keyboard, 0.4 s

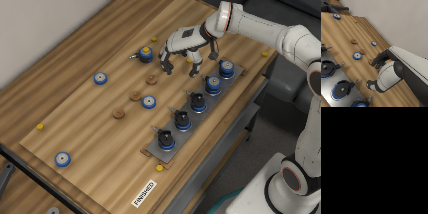R 66 1075 919, 1 100 -1, -95 1 30, 60, tips 21 26 177, 34 107 178, 9 107 178, -14 57 93, -31 56 84. Base. Camera 1190, 0 82 58, 100 1 0

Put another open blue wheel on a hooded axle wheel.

> a109 f12 w15 e1 x1
